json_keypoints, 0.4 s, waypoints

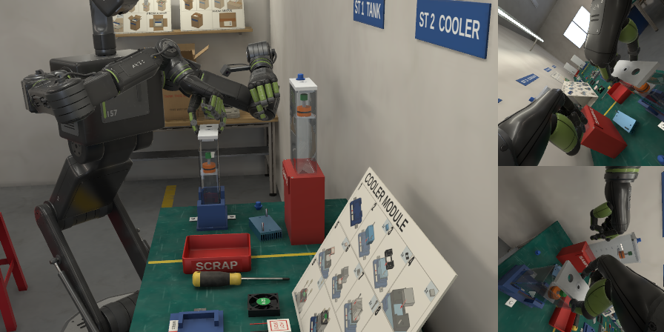R 452 24 1029, 31 -29 -91, 67 74 0, 28, tips 15 18 124, 14 76 125, 7 45 62, -10 43 56, -22 41 51. L 522 155 1048, 42 -14 -90, -55 75 -37, 0, tips 21 -44 81, 18 -48 125, 6 -43 75, -10 -40 66, -22 -38 59. Base. Camera 1565 -890 1389, -69 65 -31, 69 72 -3
{"right": {"points": [414.1, 58.1, 1138.1, 435.5, 6.1, 1029.4, 467.7, 41.5, 1029.4], "thumb": [14.6, 17.7, 124.0], "index": [14.4, 75.8, 125.3], "middle": [6.7, 45.3, 62.5], "ring": [-9.9, 42.9, 56.1], "little": [-21.8, 41.5, 50.9]}, "left": {"points": [471.9, 172.0, 1156.1, 516.5, 162.6, 1044.7, 527.5, 147.6, 1052.1], "thumb": [21.2, -44.1, 80.6], "index": [17.6, -47.7, 124.5], "middle": [6.1, -43.1, 74.7], "ring": [-10.1, -39.9, 66.2], "little": [-22.3, -38.3, 59.3]}, "base": [0.0, 0.0, 0.000]}

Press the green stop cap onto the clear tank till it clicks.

{"right": {"points": [413.8, 59.4, 1129.1, 440.1, 12.9, 1020.5, 462.2, 37.1, 1020.4], "thumb": [15.5, 37.8, 120.0], "index": [16.9, 55.3, 121.1], "middle": [6.7, 45.4, 62.5], "ring": [-10.0, 42.8, 55.9], "little": [-21.3, 41.0, 51.2]}, "left": {"points": [471.0, 173.7, 1155.6, 515.4, 164.1, 1044.1, 526.4, 149.1, 1051.6], "thumb": [21.2, -44.2, 80.7], "index": [17.6, -47.5, 124.7], "middle": [6.1, -43.1, 74.6], "ring": [-10.1, -39.9, 66.1], "little": [-22.3, -38.3, 59.2]}, "base": [0.0, 0.1, 0.000]}
